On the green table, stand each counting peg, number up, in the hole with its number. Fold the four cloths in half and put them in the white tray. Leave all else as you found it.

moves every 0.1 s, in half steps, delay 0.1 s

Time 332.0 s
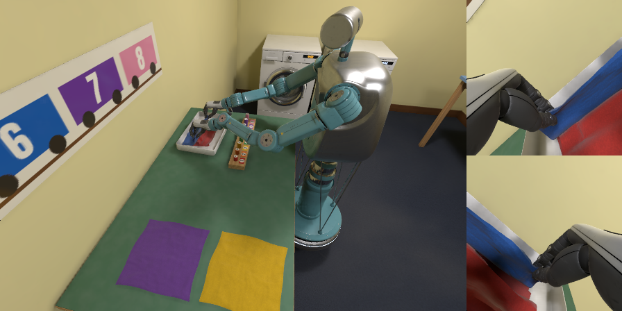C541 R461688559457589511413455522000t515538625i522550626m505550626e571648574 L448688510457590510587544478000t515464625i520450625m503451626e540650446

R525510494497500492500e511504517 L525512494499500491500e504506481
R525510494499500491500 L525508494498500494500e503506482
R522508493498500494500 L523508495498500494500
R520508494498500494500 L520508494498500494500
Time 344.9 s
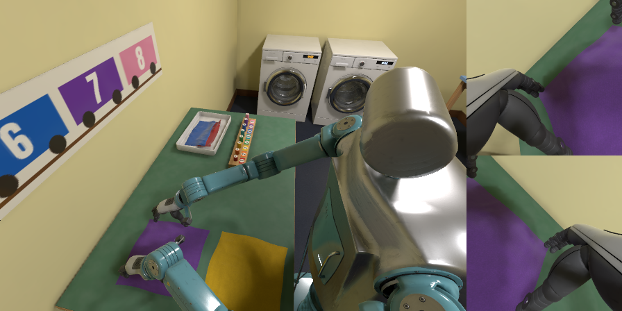C541 R440692376497600501402497520096t515488623i521605624m504606625e530647407 L430692327497600501598503480096t515512623i522395624m504394625e510646273

R501532502 L500532500
R500520500 L500522500
R500514500 L500512500
L500506500
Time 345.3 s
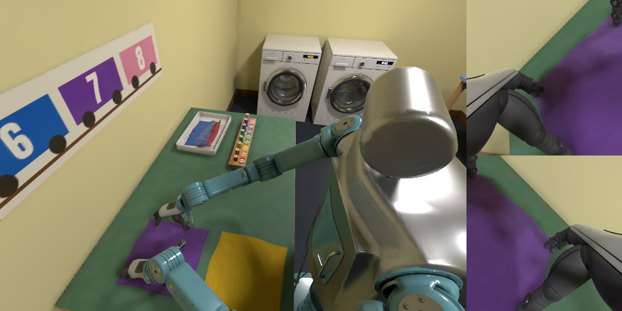C541 R440697376497600500402497520096t515488623i521605624m504606625e531648406 L430697327497600501598503480096t515512623i522395624m504394625e511647274

hold
hold
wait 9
R500502500 L500502500
R500504500 L500504500
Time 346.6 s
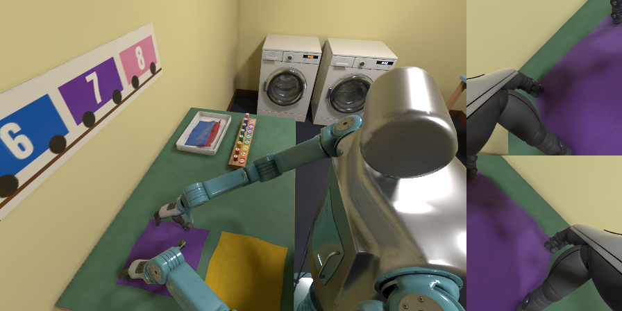C541 R440697376497600500402496520096t515488623i521605624m504606625e531648406 L430697327497600501598503480096t515512623i522395624m504394625e511647275

R499506498
R500506500 L500504500
R500506500 L500506500
R500506500
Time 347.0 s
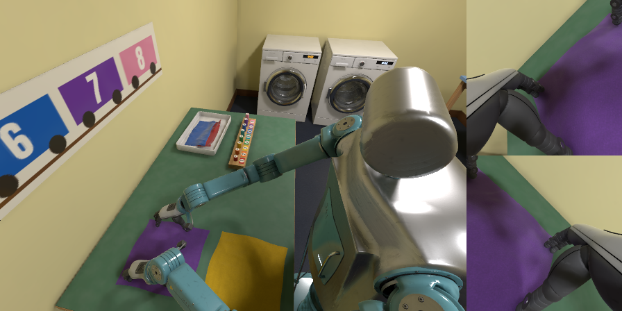C541 R440698376496600500402496520096t515488623i521605624m504606625e531648406 L430698327497600501598503480096t515512623i522395624m504394625e511647275

L500504500
R500504500
R500506500t501500500 L500502500
Rt501502501i500499501m500499500 L498502501t500499501i500501501m500502500
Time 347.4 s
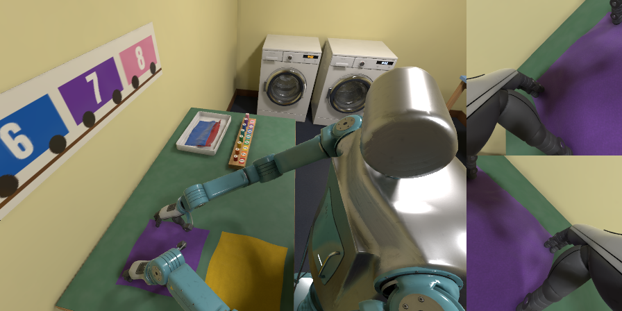C541 R440699376497600500402497520096t514488623i521605624m504606625e531648405 L430699327497600501598503480096t515512623i522395624m504394625e512648275

R498504501 L496504502
R496504502t501504501i500497501m500497500 L494502501t500497501i500502501m500503500
R495506503t502505502 L494502501t500492502i500504501m501500500
R492506502t501504501i500498500m500497500 L492502502t501488503i499507502m500501500
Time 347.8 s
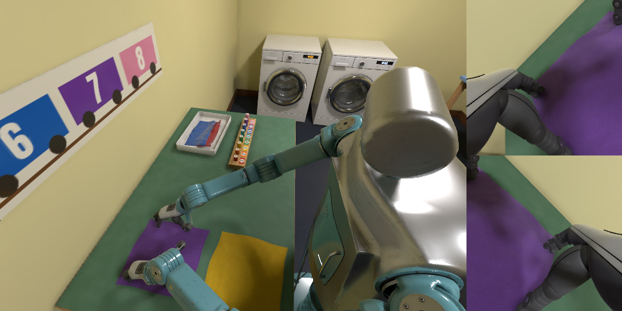C541 R440699376497600500402497520096t514487623i521602626m504604625e531648405 L430699328497600501598503480096t515512623i521396625m504396625e511647276

R490504503t501507502i500502499m500499500 L492502502t500496501i500502500m500503500
R490504503t501513503i500499500m500498500 L490504503t501495501i500501500m500501500
R490504503t501518504i500497501m500497501 L490506503t500491502i500503500m500502500
R491504504t501520504i500497501m500496501 L492504502t501493501i500503500m500505500
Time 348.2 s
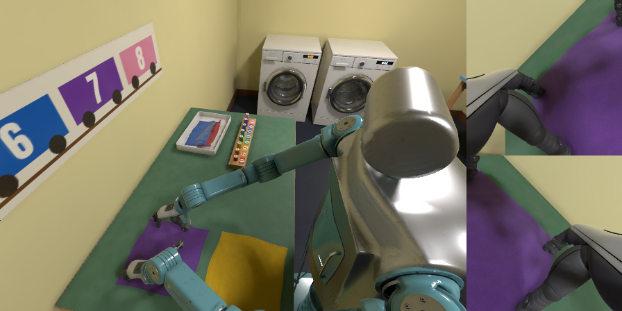C541 R438699376497600500402497520094t515490623i521596627m504602625e530647404 L428699328497600501598503480096t514510623i521401626m504398625e511646277

R491506504 L491504500t501493501
R490506503 L491504500t501494500i500502499m500505500
R490506503i500499500 L490504503t501496501i500499500m500501500
R491506504 L490504503t501490502i500504501m500502500
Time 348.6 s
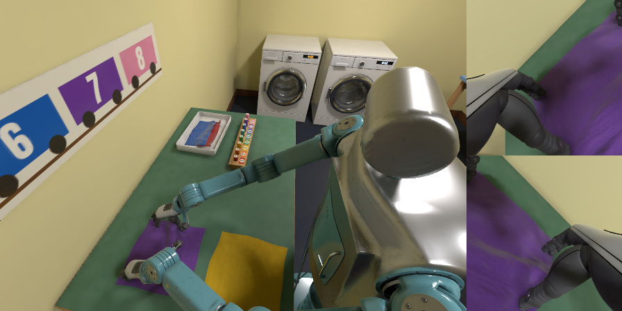C541 R437699376498600500402498520084t515497625i521594628m504599626e529646403 L427699328497600501598503480087t515506624i521405625m504403625e510645279

R491506504t501511501 L490504503t501484502i500508501m500504500
R489506505m500499500 L492504502t501482502i500510501m500505500
R489506505t500510501i500499500 L491506500i500506500
R500502500500500500500t500510500m500498499 L498502501500500500500t501504500i500497499m500502500
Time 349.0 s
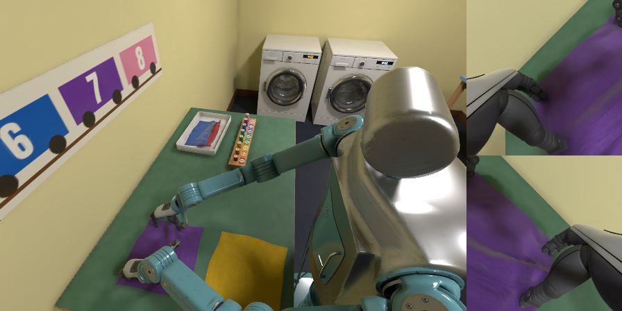C541 R436698377497600500402497520080t515500626i521593628m504598626e527644402 L426699329498600501598502479074t515499625i521413627m504408625e509643281

Rt500510500i500499500 Lt501499500
Rt501508500i500499500 Lt501494500i500499500m500503500
Rt501508500i500497499m500498500 Lt501488500i500506500m500504500
Rt501507500m500497500 Lt501488500
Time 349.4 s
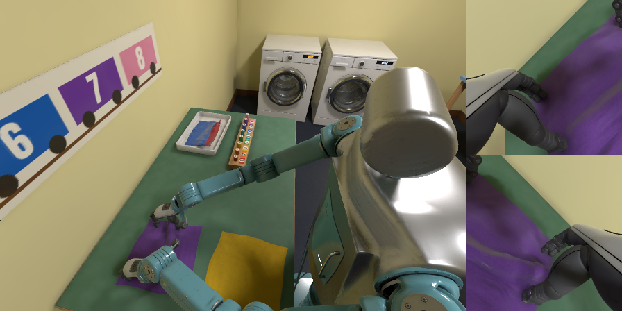C541 R436698377498600500402498520071t515507626i521590627m504596625e528645402 L426699329498600501598502479070t515496625i521412626m504411625e509644280

Rt501507499i500498499 L499504498t501489500i500506500m500504500
Rt500494499i500507499m500499500 Lt500504499i500494499m500497500
Rt500494499i500502499m500497500 Lt500506499
Rt500493499 Lt500507499
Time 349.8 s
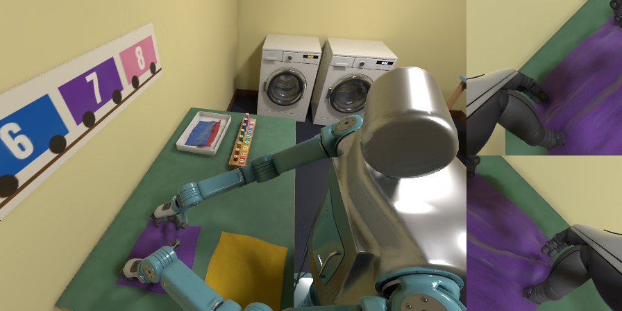C541 R436698377498600500402498520071t515507625i521593626m504593625e528645402 L426699329498600501598502479068t515494625i521411625m504410625e509644280

Rt500494499 L500502500t500508499i500496500m500497500
L502500499t500509499i500497500m500497500
Rt500496500 L500494500t500507499
L500488500t500507500i500493500m500493500
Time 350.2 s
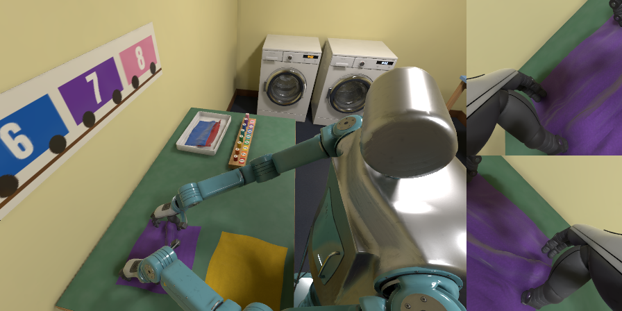C541 R436699377498600500402498520073t515503624i521591626m504591625e528645402 L426699329498600501598502480080t515502624i521407625m504407625e509644280

L500484500501500502500t500508500i500489500m500488500
L500484500t500507500i500490499m500488500
L500484500t500504499i500494499
Rt500499500 L500488500
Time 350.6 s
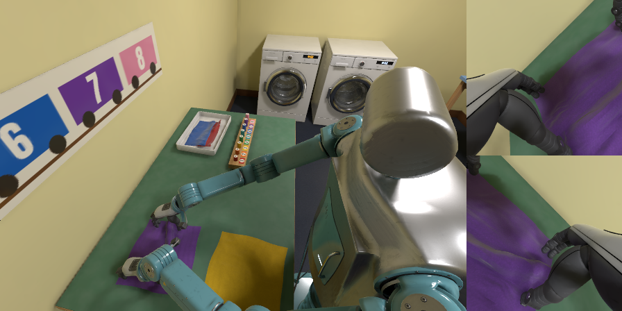C541 R436699377498600500402498520074t515502624i521591626m504591625e528645402 L426696329497600501598503480096t515511623i521396625m504395626e509644279

L500494500
Rt499500500 Lt500501500
hold
L501500502499498503500
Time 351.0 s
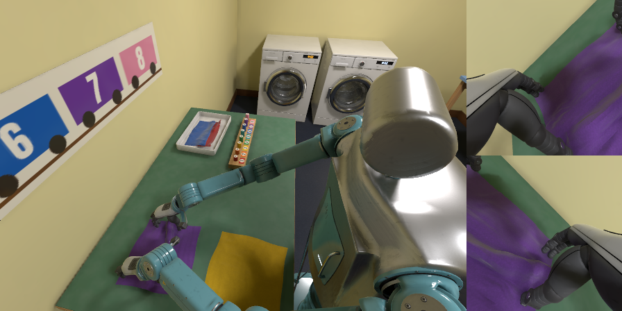C541 R436699377498600500402498520074t515502624i521591626m504591625e528645402 L426694329497600501598503480096t515513623i521394624m504394626e509644278

L504500503
L505502502500498500500
Rt500501500 L504502503
L504500503500498500500
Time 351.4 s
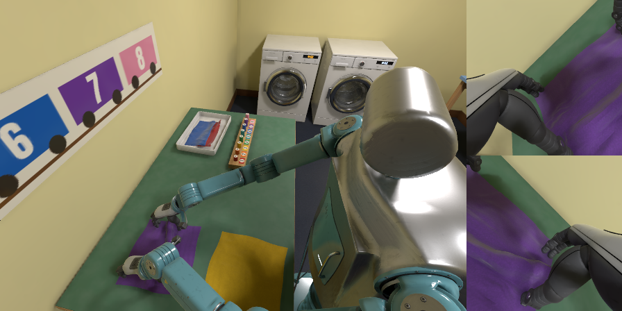C541 R436699377498600500402498520074t515502624i521591626m504591625e528645402 L426694329496600501598504481096t515512623i521394624m504394626e509644278

hold
hold
L500502500
L500504500
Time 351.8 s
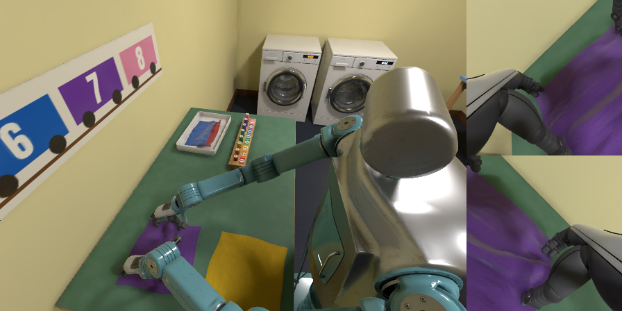C541 R436699377498600500402498520074t515502624i521591626m504591625e528645402 L427694329496600501598504482096t515512623i521394624m504394626e510645278

Rt500501500 L500508500
L500514500
Rt500502500 L501516502
L501512502
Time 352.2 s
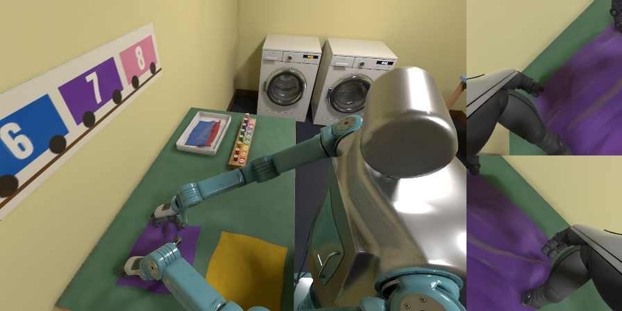C541 R436699377498600500402498520074t515502624i521591626m504591625e528645402 L427697329496600501598504482096t515512623i521394624m504394626e510645279

L500506500
hold
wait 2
L500502500
Rt500502500 L500504500
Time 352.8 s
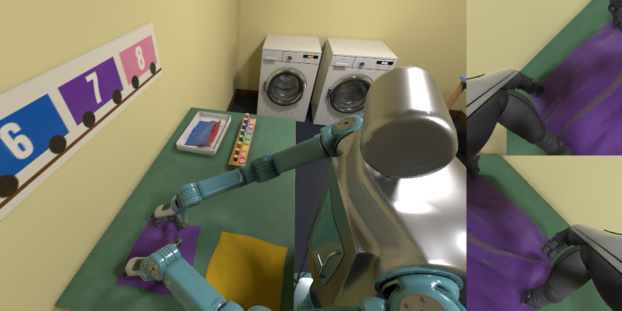C541 R436699377498600500402498520073t515502624i521591626m504591625e528645402 L427698329496600501598504482096t515512623i521394624m504394626e510645279

hold
L498504501
Rt500502500 L498504501
Rt500502500 L500504500
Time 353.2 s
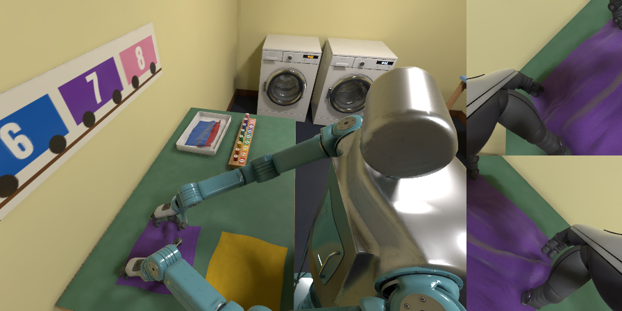C541 R436699377498600500402498520073t515503624i521591626m504591625e528645402 L427698329496600501598504482096t515512623i521394624m504394626e510645279

L500506500
hold
L497504499
L494504501
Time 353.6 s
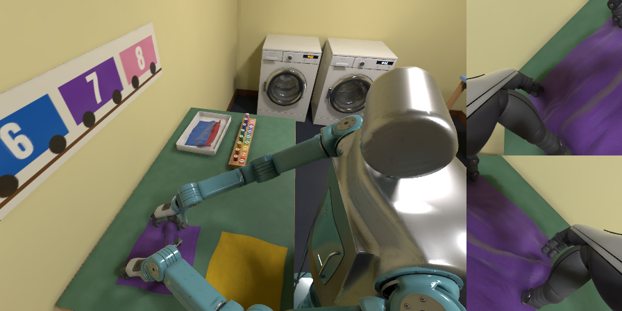C541 R436699377498600500402498520072t515503624i521591626m504591625e528645402 L427699329496600501598504482096t515513623i521394624m504394626e510645280

L492504502
L491504500
L491504500t501496501
L492504502t500494502i500502501m500502500
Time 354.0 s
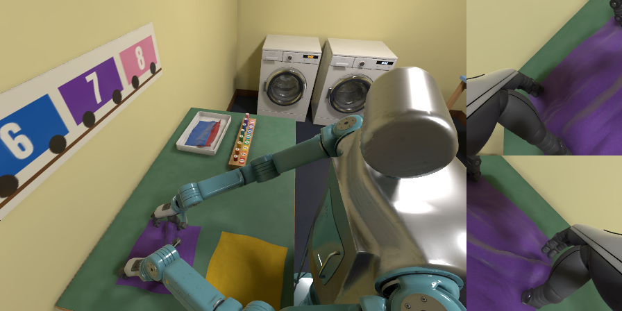C541 R436699377498600500402498520072t515504624i521591626m504591625e528645402 L426699330496600501598504482096t515516622i521394624m504394626e510644281

L492504502t500492503m500501500
L492504502t500485504i500508502m500505500
L494504501t500479505i500511503m500507500
Rt499500500 L494504501
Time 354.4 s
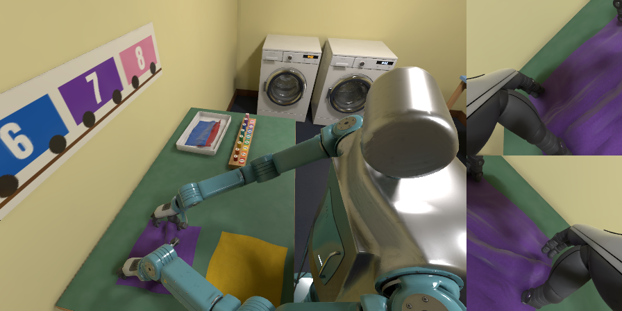C541 R436699377498600500402498520072t515504624i521591626m504591625e528645402 L424699330496600500598504482096t515515622i521397625m504396625e509643283

L493506499t501482504i500506501m500504500
Lm500502500
Rt500499500 L494506501t501487503i500502500m500502500
L494506501t501487503i500502500
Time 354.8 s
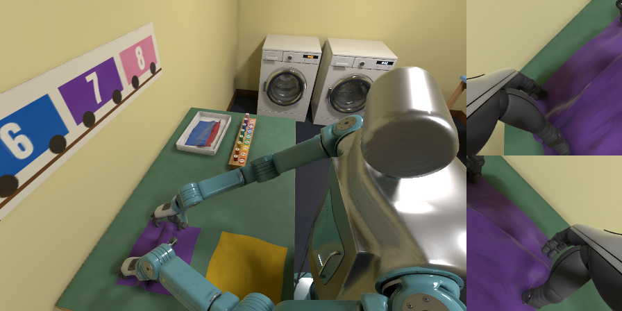C541 R436699377497600500402497520072t515504624i521591626m504591625e528645402 L423699330497600501598503482086t515506624i521407627m504403625e508642284

L491506500t501487502
L493506499t501487501m500501500
L500502500500500500500i500501500m500501500
Lm500502500
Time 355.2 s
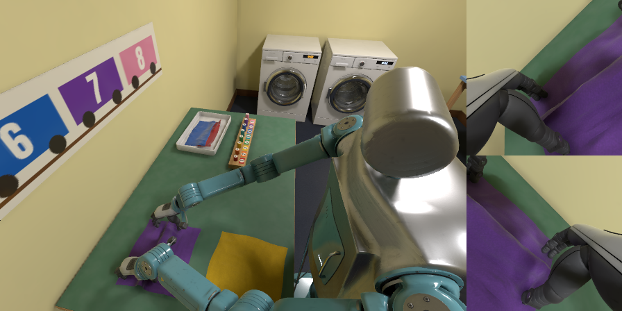C541 R436699377497600500402497520073t515503624i521591626m504591625e528645402 L423699330497600500598503482081t514502626i521409627m504404625e508641285

Lt501492500i500502499m500502500
Lt501493500i500502499m500503500
Lt501493500i500502499
Lt501492500i500503500m500504500
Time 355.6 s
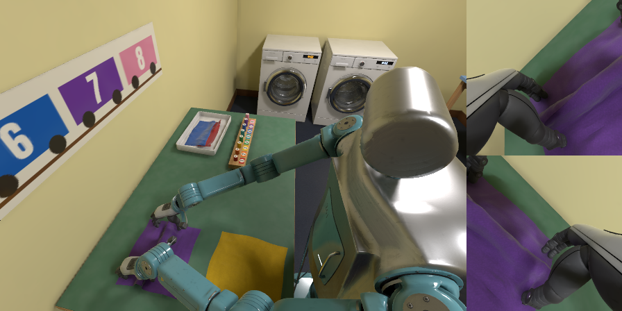C541 R436699377497600500402498520073t515503624i521591626m504591625e528645402 L423699330498600500598502481069t515494626i521412626m504407625e508641285

Li500503500
Lt500504499i500496499m500501500
R500500500502500504500 L500502500500500504500t500504499i500497499m500501500
R500498500501500506500 L500500500502500508500t501498500i500501500m500503500
R503498501501500511500t501500501 L502498499503500510500t500504499i500498500m500499500
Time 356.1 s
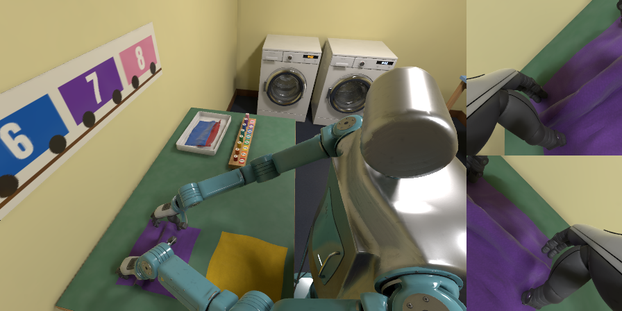C541 R436698377496600501402496520073t515503624i521591626m504591625e529646403 L423699330496600500598504482068t515494625i521411626m504410625e508642284

R503496501503500514500t500502501i500501500 L504498498503500514500t500501500i500499500m500501500
R504496498503500514500t500507500i500498500m500498500 L504498498504500516500t500503499m500499500
R505498497503500514500t500503500i500497500m500496500 L506498499503500514500t500499500i500502500m500503500
R508498498503500514500t500503500 L506498499503500514500t500497500i500501500m500501500
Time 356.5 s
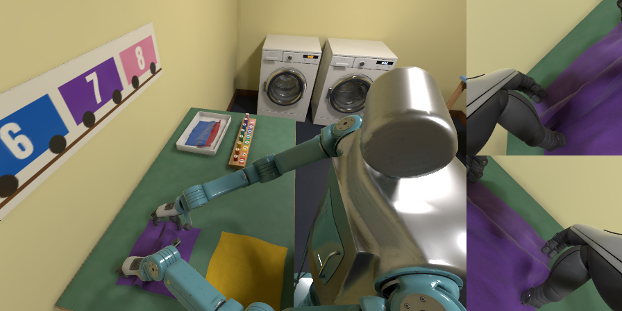C541 R436697377488599502403488520072t515504625i521591626m504591625e531649405 L423698330487599502597513482069t515494625i521411626m504411625e510646280

R508498498504500512500t500503500i500497500m500496500 L508498498502500513500t500492500i500504500m500503500
R506500499503500510500t500499500i500501500m500499500 L508500498503500510500t501488500i500506500m500504500
R506502499t500503500i500498500m500498500 L505502497501500506500t501491500
R506504499i501497500m500496500 L504502500t501489499i500507499m500506499
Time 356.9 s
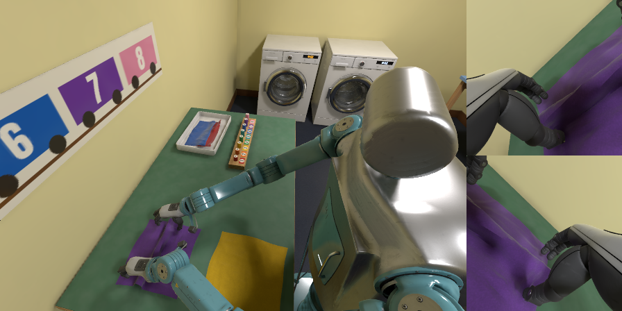C541 R437696377479598504404479519064t515508625i521587626m504586625e535652407 L424697330478598504596522482059t515488625i521415626m504414625e514650276

Rt500503500m500495500 L504502500t500493499i500506499m500506499
R504504500t500503500i500496500m500495500 Lt500491498i500507499m500508499
R506504499501500502500t500503500i500496500m500495500 L504502498t500496499i500505500m500506500
Rt500503500i500496500 L504502500t499507501i500500501m500501501
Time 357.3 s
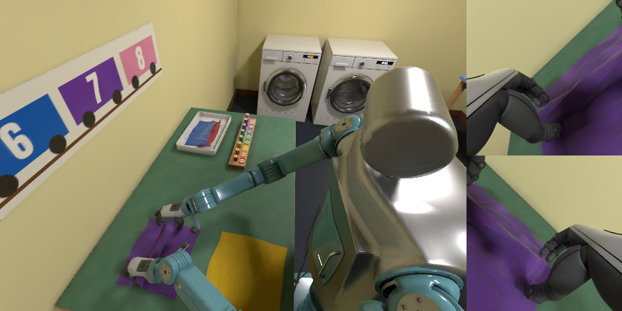C541 R439697376478598504404478519056t515511625i521584626m504582625e536653408 L425697330477597504596523482041t516478624i521423625m504421625e514651275

R504504500t500504500i500495500m500495500 L504502500t499506502i500500501m500501501
R504504500i500495500 L504502498t499505501
R504504500t500504500i500495500m500495500 L505502497t500501500m500501500
R504504498t500504500i500495500m500497500 L505504497t500496499i500504499m500502499
